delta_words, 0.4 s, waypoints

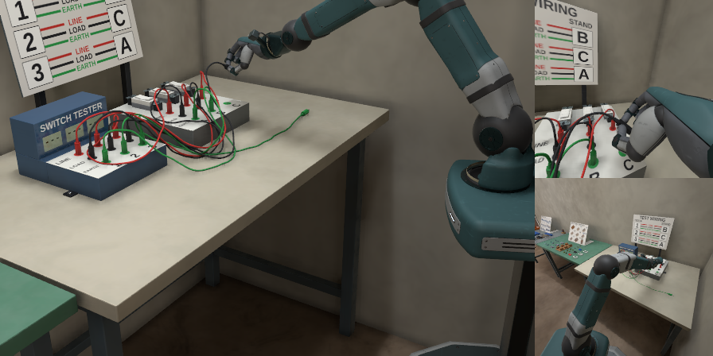R -108 510 1741, -66 75 3, -26 -26 93, 1, tips 18 34 106, 18 56 108, 7 45 62. Base. Camera 667, 0 43 90, 100 1 0

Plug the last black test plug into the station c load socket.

R left 43 down 4 away 23 tipnear 8 cw 7 tipleft 18 close 1t501516491i504483487m500500501 B500500500
